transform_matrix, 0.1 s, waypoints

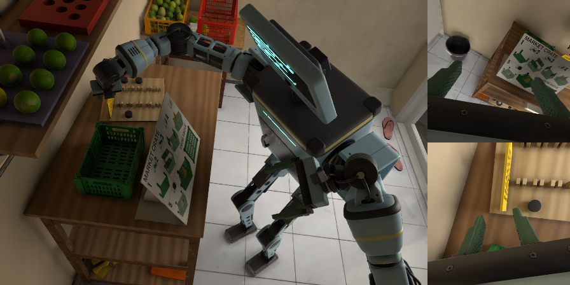R 542 -594 167, -2 -45 -89, -99 14 -5, 44. L 365 209 444, 66 -45 -61, -42 -88 20, 110. Base. Camera 776 458 1145, -40 -50 -77, -85 52 10
right matrix: -0.151 -0.988 -0.022 0.542 -0.883 0.144 -0.447 -0.594 0.445 -0.048 -0.894 0.167; gripper: 0.044
left matrix: 0.629 -0.419 0.655 0.365 -0.120 -0.885 -0.450 0.209 0.768 0.205 -0.606 0.444; gripper: 0.110
base: 0.000 0.000 0.000

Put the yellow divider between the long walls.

right matrix: -0.287 -0.954 -0.091 0.519 -0.848 0.297 -0.438 -0.644 0.445 -0.048 -0.894 0.168
left matrix: 0.628 -0.418 0.656 0.365 -0.119 -0.885 -0.450 0.209 0.769 0.205 -0.606 0.444
